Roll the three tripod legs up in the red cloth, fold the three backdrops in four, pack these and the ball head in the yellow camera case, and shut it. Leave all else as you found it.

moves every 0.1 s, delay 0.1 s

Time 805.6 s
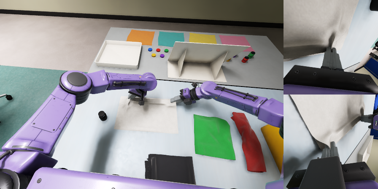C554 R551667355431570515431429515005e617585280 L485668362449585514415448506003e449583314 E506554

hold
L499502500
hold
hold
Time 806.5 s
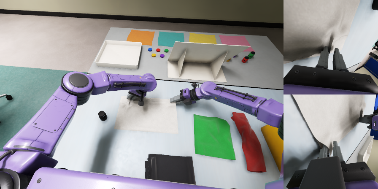C554 R551668355430570515431429514017e617586281 L484669363449585514415448506021e450583314 E506554

R507500498 L491495501
R513500497 L491496501500500499509
R518500497 L492493501499501498500
R520499496 L495491500497503496504e483495501
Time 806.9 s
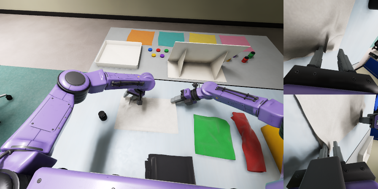C554 R553667354430570515431429514017e617585280 L482667363449585514415448506043e447581315 E506554

R521498496 L497485500496505494500e479492501
R521496495 L498480500495506492500e474491500
R517496496 L499480500495505492500e478490500
R513497497 L500484500495504493500
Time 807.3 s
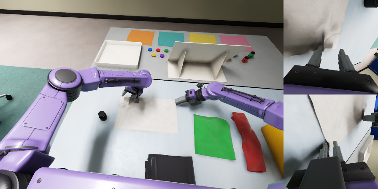C554 R559667353430570514431429514017e620585277 L480663363455588513413453512047e441579315 E506554

L500490500
hold
R501500500
hold
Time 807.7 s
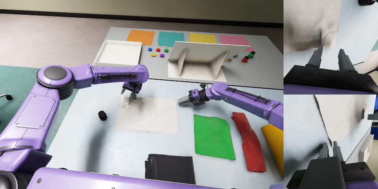C554 R562666352430570514431429514017e621584275 L480659363461591511410459517047e437577315 E506554

hold
R501498499499502498500 L501499500499502500503
R502495499497503497503 L502498500498505499504
R504490498495506494500 L504496500497509498500
R505486497493508491500 L506493500495513497500
